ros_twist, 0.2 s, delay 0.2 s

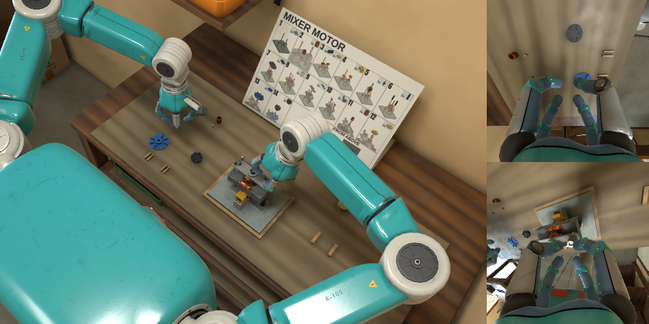R 413 -99 180, 0 26 -96, -89 -44 -12, 24, tips 0 -19 123, 19 0 123, 0 19 123, -19 0 124. L 423 199 120, 1 3 -100, -72 -70 -3, 29, tips 0 21 123, 21 0 123, 0 -21 124, -21 0 123. Base. Camera -55 -352 1034, 45 31 -84, 64 -77 6

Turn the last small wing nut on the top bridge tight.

right_twist: {linear: {x: 0.000, y: 0.001, z: -0.055}, angular: {x: 0.00, y: 0.00, z: 0.00}}
right_gripper: {position: 0.025}
right_thumb: {thumb_x: 0.000, thumb_y: 0.000, thumb_z: 0.000}
right_index: {index_x: 0.000, index_y: 0.000, index_z: 0.000}
right_middle: {middle_x: 0.000, middle_y: 0.000, middle_z: 0.000}
right_ring: {ring_x: 0.000, ring_y: 0.000, ring_z: 0.000}
left_twist: {linear: {x: 0.000, y: 0.000, z: 0.000}, angular: {x: 0.00, y: 0.00, z: 0.00}}
left_gripper: {position: 0.029}
left_thumb: {thumb_x: 0.000, thumb_y: 0.000, thumb_z: 0.000}
left_index: {index_x: 0.000, index_y: 0.000, index_z: 0.000}
left_middle: {middle_x: 0.000, middle_y: 0.000, middle_z: 0.000}
left_ring: {ring_x: 0.000, ring_y: 0.000, ring_z: 0.000}
cmd_vel: {linear: {x: 0.000, y: 0.000}, angular: {z: 0.00}}
